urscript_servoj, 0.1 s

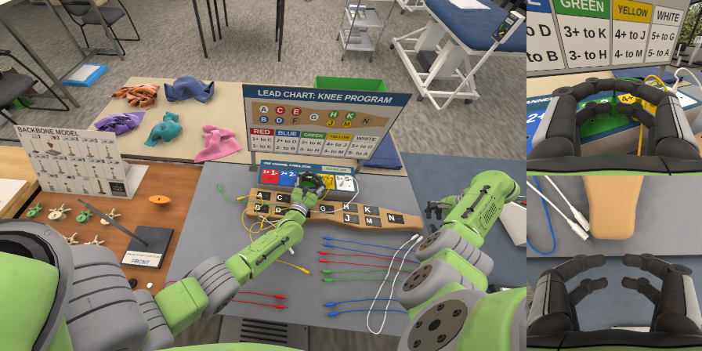R joints 45 40 8 45 37 -112 -9, 481 -594 803, 0 0 -100, 100 2 0, 20, tips 19 -18 130, 18 18 130, -18 18 130, -18 -17 130. L joints -41 -9 46 31 37 35 39, 598 -137 872, 94 -34 0, -34 -94 0, 0, tips 18 6 130, 18 -5 131, -18 -10 129, -18 10 130. Torso joints 713. Base. Camera 106 5 1550, 57 7 -82, 11 -99 0
servoj([0.7796, 0.6904, 0.1344, 0.7799, 0.6388, -1.9578, -0.1592]) # right
rq_move(215) # right
set_thumb([0.019, -0.018, 0.130]) # right
set_index([0.018, 0.018, 0.130]) # right
set_middle([-0.018, 0.018, 0.130]) # right
set_ring([-0.018, -0.017, 0.130]) # right
servoj([-0.7228, -0.1556, 0.8044, 0.5374, 0.6467, 0.6158, 0.6814]) # left
rq_move(255) # left
set_thumb([0.018, 0.006, 0.130]) # left
set_index([0.018, -0.005, 0.131]) # left
set_middle([-0.018, -0.010, 0.129]) # left
set_ring([-0.018, 0.010, 0.130]) # left
set_torso([0.713])
set_base([0.000, 0.000, 0.0000])

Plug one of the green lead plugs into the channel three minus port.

servoj([0.7775, 0.6973, 0.0976, 0.7573, 0.5979, -1.8784, -0.1977]) # right
set_thumb([0.019, -0.018, 0.131]) # right
set_index([0.018, 0.018, 0.131]) # right
servoj([-0.7222, -0.1632, 0.8142, 0.5393, 0.6533, 0.6108, 0.6753]) # left
rq_move(254) # left
set_thumb([0.018, -0.013, 0.115]) # left
set_index([0.018, 0.022, 0.106]) # left
set_middle([-0.018, 0.016, 0.109]) # left
set_ring([-0.018, -0.016, 0.109]) # left
set_base([0.000, 0.000, -0.0001])
